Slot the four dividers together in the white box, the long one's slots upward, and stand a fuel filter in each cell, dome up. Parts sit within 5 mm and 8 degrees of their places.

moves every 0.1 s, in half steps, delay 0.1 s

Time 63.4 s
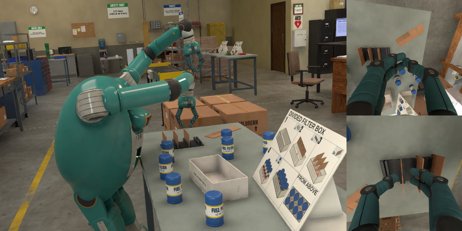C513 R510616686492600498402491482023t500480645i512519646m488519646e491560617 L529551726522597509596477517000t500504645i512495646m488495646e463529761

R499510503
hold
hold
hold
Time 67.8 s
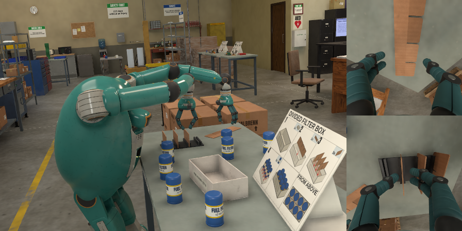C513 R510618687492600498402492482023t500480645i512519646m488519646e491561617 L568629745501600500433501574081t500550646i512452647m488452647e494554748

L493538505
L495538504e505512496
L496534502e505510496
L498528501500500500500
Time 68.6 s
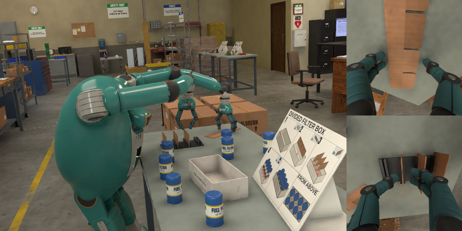C513 R510618687492600498402492482023t500480645i512519646m488519646e491560617 L566641746500600500433500574081t500550646i512452647m488452647e495559747

L500510500
Li500499500m500499500
Lt500494500i500504500m500504500
Li500505500m500505500
hold
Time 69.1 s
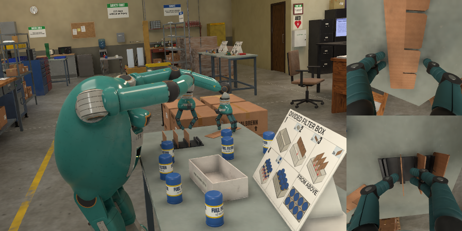C513 R510618687492600498402492482023t500480645i512519646m488519646e491560617 L566641746500600500433500574080t500550645i512452646m488452646e495559747

Li500506500m500506500
hold
Li500506500m500506500
Lt500501500i500506500m500506500
hold
Li500506501m500506501
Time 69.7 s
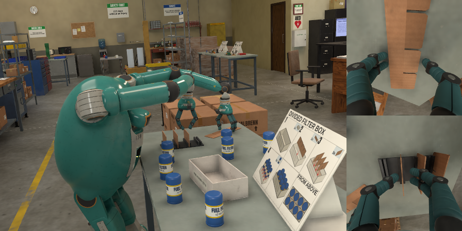C513 R510618687492600498402492482023t500480645i512519646m488519646e491561617 L566641746500600500433500574073t500548645i512457646m488457646e495559747

hold
hold
Li500505500m500505500
hold
Li500505500m500505500
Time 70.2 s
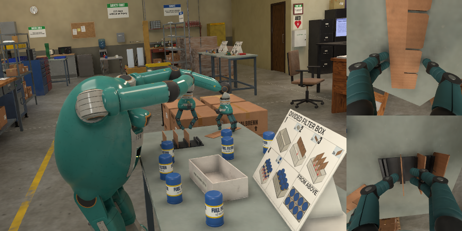C513 R510618687492600498402492482023t500480645i512519646m488519646e491560617 L567641746501600500433501574070t500549645i512461646m488461646e495559747

Li500505500m500505500
Li500505500
Lm500505500
Li500505500m500505500
Li500505500
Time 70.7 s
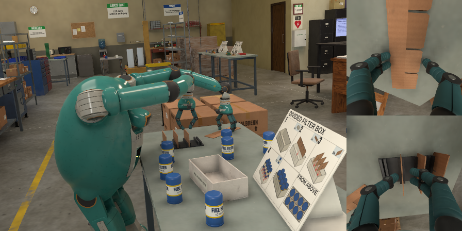C513 R510618687492600498402492482023t500480645i512519646m488519646e491560617 L567641746501600500433501574068t500549645i512464646m488464646e495559747

Lm500505500
Li500505500m500500501
Lm500499500
Li500505500
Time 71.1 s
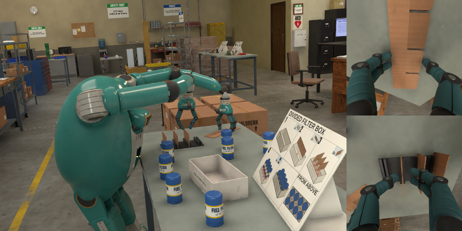C513 R510618687492600498402492482023t500480645i512519646m488519646e491560617 L567641746501600500433501574066t500549645i512466646m488465646e495559747

Li500505500
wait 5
Lt500496500i500502500m500502500
Lt500492500i500504500m500504500
hold
Li500505500m500504500
Lt500494500i500506500m500504500
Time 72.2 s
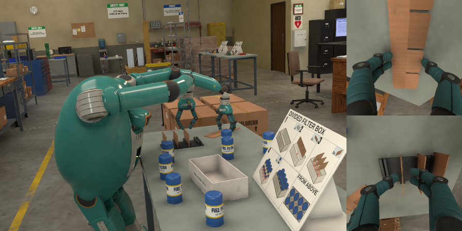C513 R510618687492600498402492482023t500480645i512519646m488519646e491560617 L566641746500600500433500574061t500545645i512467646m488466646e495559747

hold
Lt500494500m500504500
Lt500494500i500507500
Lt500493499i500508499m500505499
Lt500492499i500509499
Lt500491499m500506499
Lt500490499i500510498m500507499
Lt500490499i500511498m500508499
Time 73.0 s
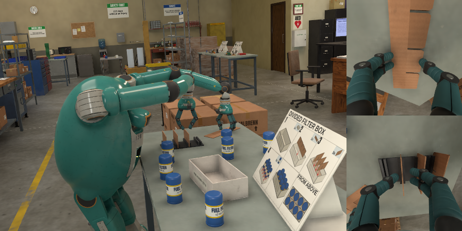C513 R510618687492600498402492482023t500480645i512519646m488519646e491560617 L566641746500600500433500574051t500539645i512470646m488471646e495559747

Lt500491499i500511498m500508499
Lt500490499i500512498
Lt500489499m500509499
L495506504t500488499i500513498m500510499
L495500504t500487498m500510498
L497494503t500486498i500514497m500511498
L499488503
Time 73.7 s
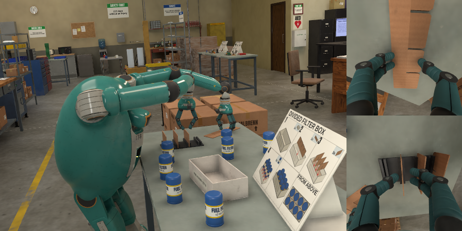C513 R510618687492600498402492482023t500480645i512519646m488519646e491560617 L566641746500600500433500574049t500538645i512472647m488472646e495558747

L500482500t500484497i500515496m500512497
L500480500t500483497i500516496m500513497
L500478500t500482496
L500476500
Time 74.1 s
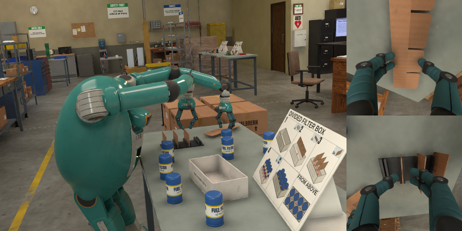C513 R510618687492600498402492482023t500480645i512519646m488519646e491560617 L566637746500600500433500574049t500539645i512472647m488472646e495556748

L500482500
L500492500
L500498500
hold
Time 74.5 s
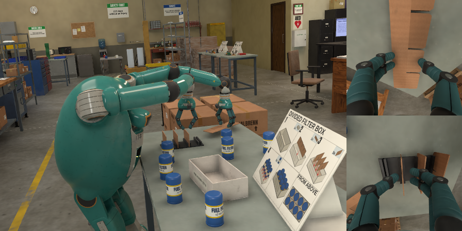C513 R510618687492600498402492482023t500480645i512519646m488519646e491560617 L566634746500600500433500574049t500538645i512472647m488472646e494555748

hold
hold
R498494481502502499500 L495496489501514502500
R499486457502504499500 L491492480503528503500
R498476429501508497500e539482418 L491488474503536503500
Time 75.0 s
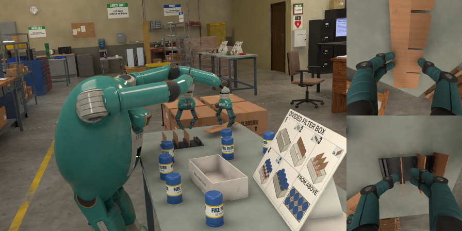C513 R510617686492600498402492482023t500480645i512519646m488519646e492560615 L566633745499600500436499577049t500538645i512472647m488472647e494555748

R496470410499510498500e538476401 L487488471503538503500
R494466400499512498500e532478392 L486488473503538503500
R493466398499512498500e521482393 L488486472505538502500
R494466396499512498500 L488486472505538502500
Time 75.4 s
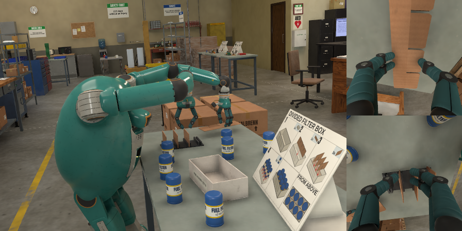C513 R509610665495600500401495490023t500480645i512519646m488519646e501555589 L563630739498600504462495593049t500538645i512472647m488472647e493551749

R494466396499512498500 L487488471505538502500
R494466396499512498500 L488490472504538500500
R495466398498512496500 L488488472504538500500
R495466398498512496500e484478402 L486486473504540500500
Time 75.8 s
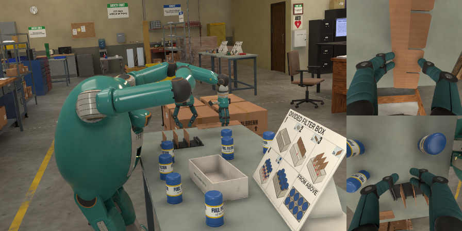C513 R508604646497600500400497498023t500480645i512519646m488519646e502553572 L561628734499600508487492599049t500538645i512472647m488472647e492550749

R496466399497512499500e478476405 L488486472504538500500
R495464398497512499500 L488486472504538500500
R495466398499512498500 L488490472504538500500
R496466399498512496500 L488486472504538498500e494484501
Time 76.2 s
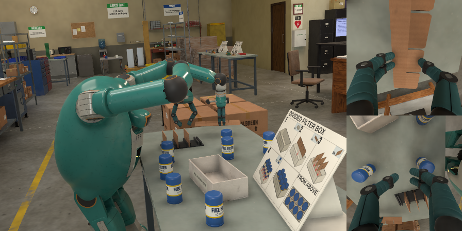C513 R507596624500600500400500507023t500480645i512519646m488519646e497548550 L558625728501599512516488598049t500538645i512472647m488472647e491547750

R496468399497512497500 L486486473504538498500
R495466398497512497500 L486486473504538498500
R495468398499512498500 L486492473504538498500
R497466399498512496500 L488488472506538498500
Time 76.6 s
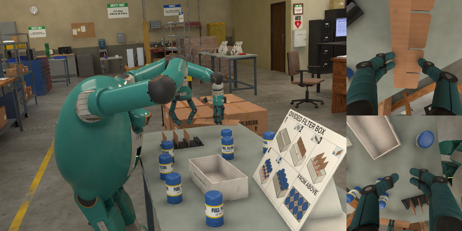C513 R505588599503600499402503517023t500480645i512519646m488519646e483545526 L555622721507599514546484587049t500538645i512472647m488472647e489544750

R496466399497512497500 L488486472506538498500
R494466400497512497500e425482437 L486486473503538497500
R496466399497512497500e423484442 L486488473503538497500
R496464399497512497500e421486449 L486488473503538497500
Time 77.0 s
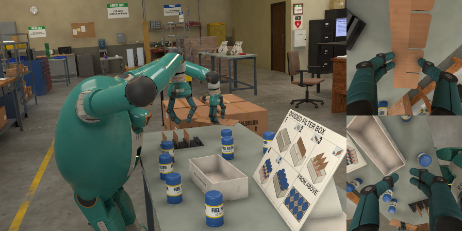C513 R504581579505600498403506525023t500480645i512519646m488519646e471542515 L553619716513598514566481572049t500538645i512472647m488472647e488543751

R496466399499512498500e420488456 L488488472503538497500
R497464399498512496500 L488484472503540497500
R495468398497512497500 L486488473503540497500
R496466399497512497500 L487488475502538495500
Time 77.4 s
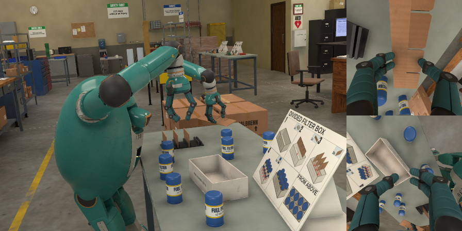C513 R503573555508600497407508535023t500480645i512519646m488519646e450539503 L550616709520597512586477546049t500538645i512472647m488472647e485541753

R496466399497512497500 L487488475500538496500
R496468401497512497500 L487488475500538496500
R496474406497510497500 L487486475500538496500e489490505
R498486425497506499500 L488486472500538496500e489488505
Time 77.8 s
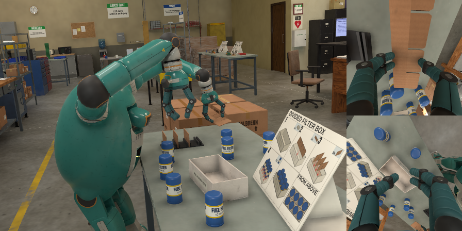C513 R502566535509599495410511542023t500480645i512519646m488519646e440538501 L548613704525597507594474523049t500538645i512472647m488472647e483541754

R497496449 L488486472500538496500
R500500474 L487490475499538494500
R500500491 L488488477499538494500
R500500500 L487488475498538496500
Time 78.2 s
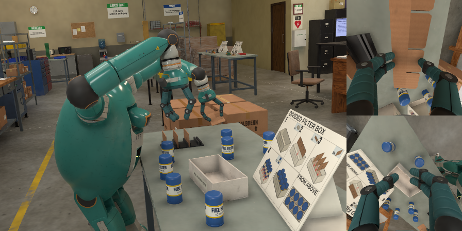C513 R502565523510599494411511544023t500480645i512519646m488519646e434538500 L545610698530595499595470496049t500538645i512472647m488472647e481539755

L489486474498538496500
L489486474498538494500
L487488475498538494500
L487488475498538494500
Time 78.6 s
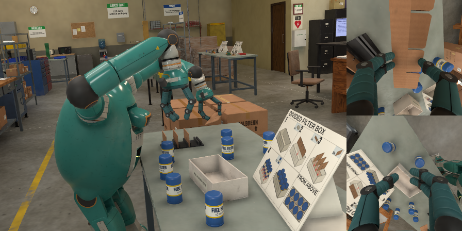C513 R502565523510599494411511544023t500480645i512519646m488519646e434538500 L543607692532594489589466469049t500538645i512472647m488472647e479539757

L489488474498538496500
L489486474497538497500
L489488474496540495500
L490488476496540495500
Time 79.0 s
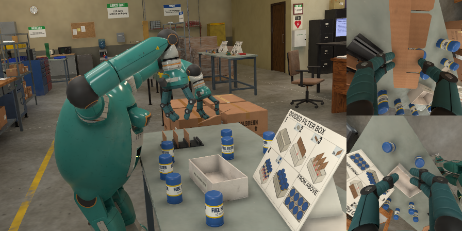C513 R502565523510599494411511544023t500480645i512519646m488519646e434538500 L540604686529593477573463443049t500538645i512472647m488472647e477539758

L489486474497538497500e499492498
L489486474497538497500
L491486474496538495500
L489488474495538498500
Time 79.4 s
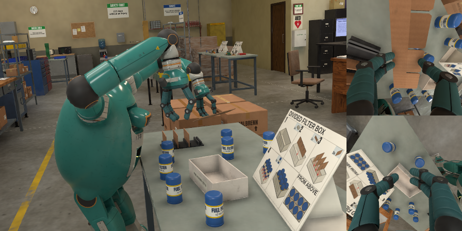C513 R502565523510599494411511544023t500480645i512519646m488519646e434538500 L538602681525591468556459427049t500538645i512472647m488472647e477538758

L490488476495536498500
L494494485497522499500
hold
hold
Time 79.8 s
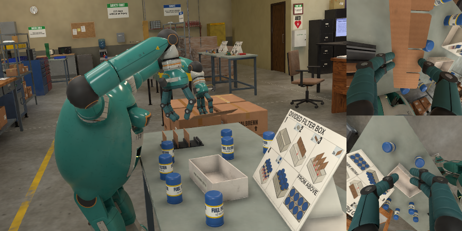C513 R502565523510599494411511544023t500480645i512519646m488519646e434538500 L536600676518590460536456418049t500538645i512472647m488472647e478539757

hold
L496494491497516499500
L493488479495532498500
L491488474495540498500
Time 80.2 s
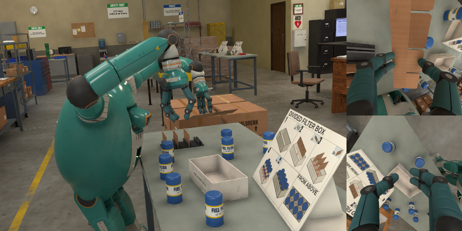C513 R502565523510599494411511544023t500480645i512519646m488519646e434538500 L535598674513589457526455415049t500538645i512472647m488472647e479540757

L490488472496540500500
L491486474496538500500
L489486474496538500500
L489488474494538501500
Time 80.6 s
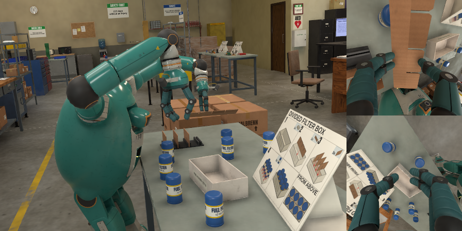C513 R502565523510599494411511544023t500480645i512519646m488519646e434538500 L533596668502588452504452412049t500538645i512472647m488472647e483541754

L491488474494538501500
L491488474494538501500e528502475
L490488472496538500500
L490488472496538500500
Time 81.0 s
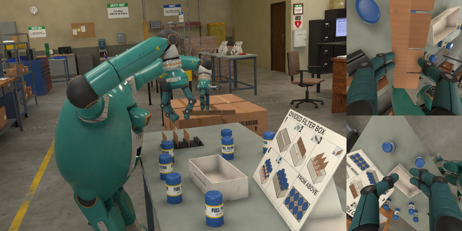C513 R502565523510599494411511544023t500480645i512519646m488519646e434538500 L530593663487586450479448417049t500538645i512472647m488472647e489542750

L490488472494540502500
L488488468495538504500
L486488463496534502500
L487492464498524501500
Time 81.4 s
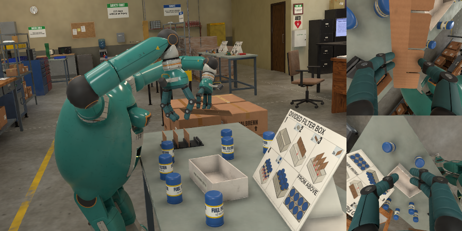C513 R502565523510599494411511544023t500480645i512519646m488519646e434538500 L527590656472583453457445428049t500538645i512472647m488472647e496544743

L489496470498512501500
L493502483
L498504494
L500504500
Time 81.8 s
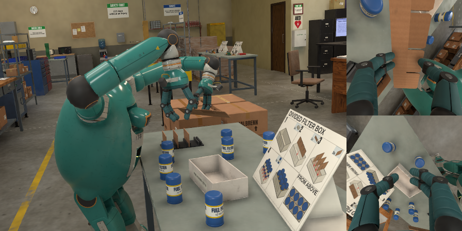C513 R502565523510599494411511544023t500480645i512519646m488519646e434538500 L525590651468583454452444433049t500538645i512472647m488472647e500545738

hold
hold
hold
R506504519498492494500
R516506541496482491500
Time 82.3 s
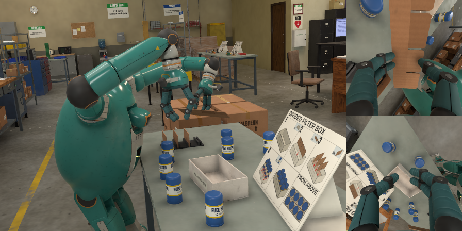C513 R502565524510599494411512543023t500480645i512519646m488519646e434538500 L525590651468583454452444433049t500538645i512472647m488472647e500545738

R522508560496474486500
R526510569495470485500
R526512574497468482500e524498505
R526512574498466481500e522498506
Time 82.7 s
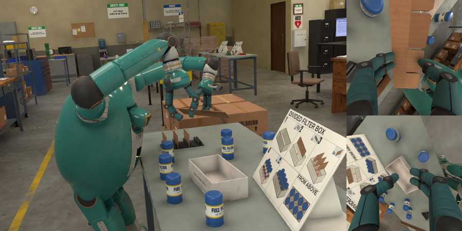C513 R506566535520598493406521527023t500480645i512519646m488519646e438539500 L525590651468583454452444433049t500538645i512472647m488472647e500545738

R526512574499466483500e524502505
R527514573499466483500
R527510573501466482500
R525512572503466481500
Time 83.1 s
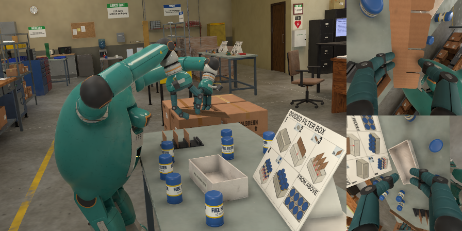C513 R513569551534594498406534503023t500479645i512519646m488519646e444539502 L525590651468583454452444433049t500538645i512472647m488472647e500545738

R526512574505468481500
R527510573505468482500
R527512571505466482500
R527512571505466482500
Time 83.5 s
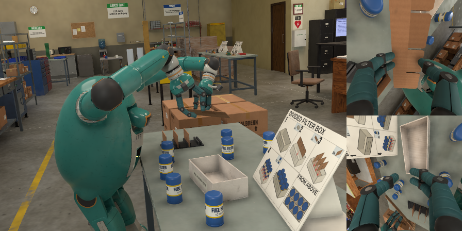C513 R520572569547588511415548479023t500479645i512519646m488519646e453543504 L525590651468583454452444433049t500538645i512472647m488472647e500545738

R527512571508466483500
R527512571508466483500e534520514
R528510571508468483500e533522512
R527510573511468484500e534526514
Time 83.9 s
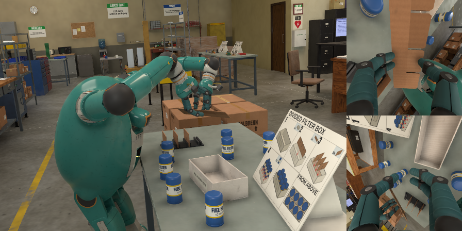C513 R525574583552581526427558463023t500479645i512519646m488519646e459546506 L525590651468583454452444433049t500538645i512472647m488472647e500545738

R528512571512466486500
R528512571512466486500
R528514571513466486500
R528512571514468487500 L500500500
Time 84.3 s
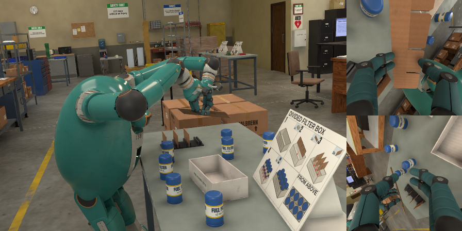C513 R531576599551573545444568452023t500479645i512519646m488519646e467553510 L525590651468583454452444433049t500538645i512472647m488472647e500545738

R528514569513472490500
R528516564511476491500
R521518548508484494500
R511514530
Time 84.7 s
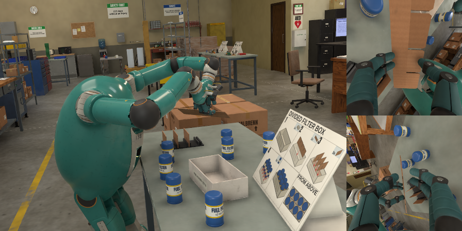C513 R538580614545565561461576448023t500479645i512519646m488519646e476562516 L525590651468583454452444433049t500538645i512472647m488472647e500545738

R504510514
R502508504
R500506500
R500502500
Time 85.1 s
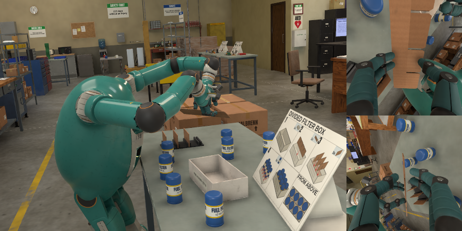C513 R539582619544563564463577449023t500479645i512519646m488519646e478564518 L525590651468583454452444433049t500538645i512472647m488472647e500545738

hold
hold
R511506504499502498500
R519512509497502497500
R520516515497502499500
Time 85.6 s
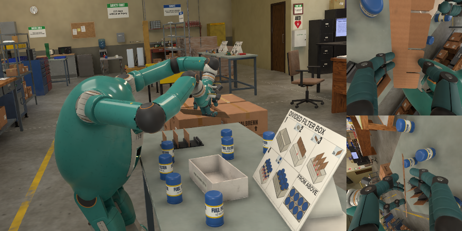C513 R541583619545563563463578448023t500479645i512519646m488519646e480565519 L525590651468583454452444433049t500538645i512472647m488472647e500545738

R517516519
R514516518
R512514517
R507510510
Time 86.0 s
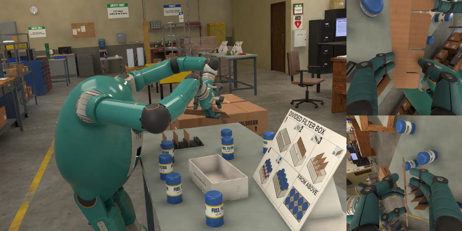C513 R544587623546564562463577448023t500479645i512519646m488519646e483567523 L525590651468583454452444433049t500538645i512472647m488472647e500545738

hold
hold
Rt500504500i500497500m500497500
Rt500505500i500496500m500496500
hold
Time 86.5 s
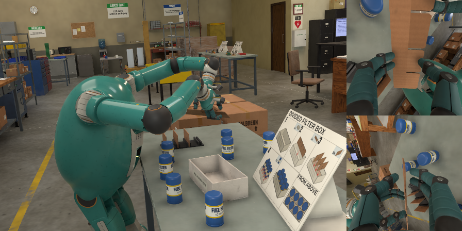C513 R545588624546564562463577448020t500481645i512518646m488518646e483567524 L525590651468583454452444433049t500538645i512472647m488472647e500545738

Rt500505500i500496500m500496500
Rt500505500i500496500m500496500
Rt500505500i500496500m500496500
Rt500505500i500496500m500496500
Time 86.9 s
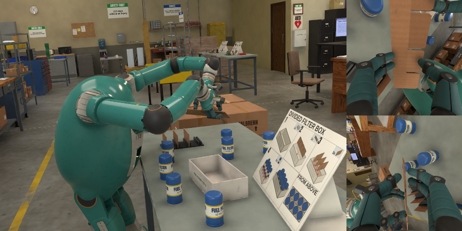C513 R545588624546564562463577448009t500487645i512514646m488514646e483567523 L525590651468583454452444433049t500538645i512472647m488472647e500545738

Rt500505500i500496500m500496500
Rt500505500i500496500m500496500
Rt500504500i500496500m500496500
Rt500499500i500498500m500495500
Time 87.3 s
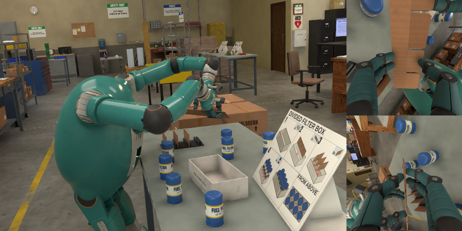C513 R545588624546564562463577448001t500492646i512510647m488510647e483567523 L525590651468583454452444433049t500538645i512472647m488472647e500545738

Rt500504498i500498499m500498499
Rt500508496i500495498m500496498
Rt500512494i500493496m500494496
Ri500493497m500493497
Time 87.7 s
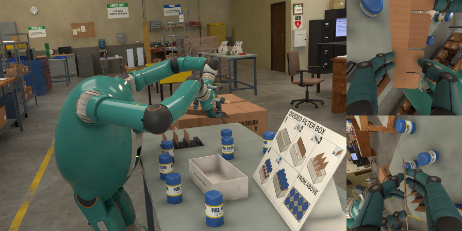C513 R545588624546564562463577448000t500493645i512509646m488509646e483567523 L525590651468583454452444433049t500538645i512472647m488472647e500545738

Lt500481496m500513496
Ri500493497 Lt500489499i500508498m500505499
Rt500510496m500492497 Lt500502500i500491500m500490500
Lt500512500i500479499m500479500
Lt500515500i500476499m500477500
Lt500512500i500483499m500484499
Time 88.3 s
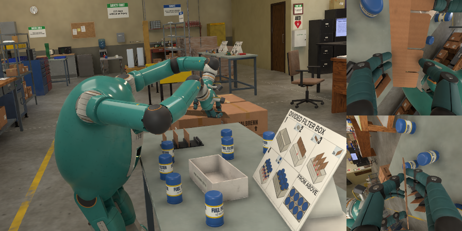C513 R545588624546564562463577448000t500494645i512509646m488509646e483567524 L525590651468583454452444433066t500543645i512461647m488460647e500545738

Li500493500m500493500
Lm500498500
L501498502
L506486508
L511470515
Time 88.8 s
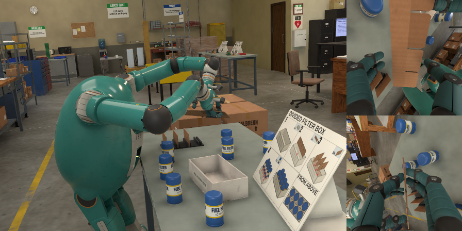C513 R545588624546564562463577448000t500494645i512509646m488509646e483567523 L525590651468583454452444433085t500552645i512449647m488449647e500544738

L516458521
L518452527
L521448528e495476498
L521450528
